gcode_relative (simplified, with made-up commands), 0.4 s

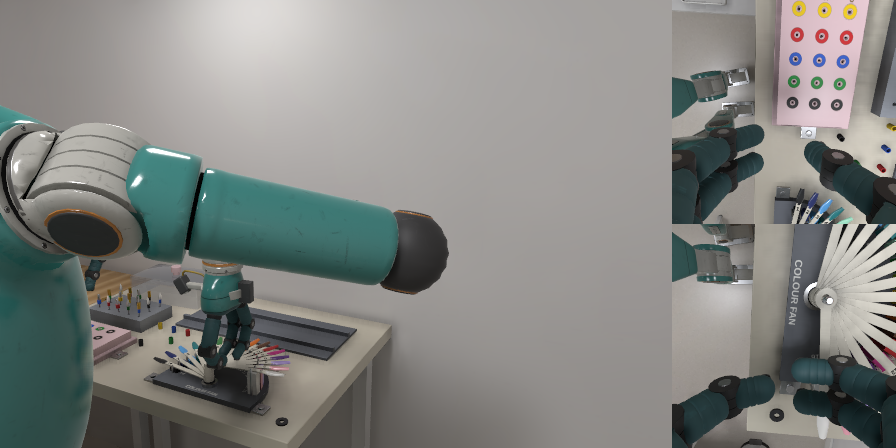R 274 -232 76, -2 -1 -100, 100 -2 -2, 11, tips 0 -15 130, 12 13 131, -12 13 131. L 330 79 143, 0 1 -100, 99 -16 0, 29, tips 0 24 146, 12 -22 147, -12 -22 147. Base. Camera -401 -586 474, 94 25 -23, 26 -96 1

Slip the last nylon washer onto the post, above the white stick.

T1 G91 G1 X-0.9 Y-7.0 Z1.7 A0.0 B0.0 C-3.0 S14.7
T1 M100 (thumb) 0.0 -3.4 -0.1
T1 M100 (index) 0.0 3.7 0.0
T1 M100 (middle) 0.0 2.4 0.0
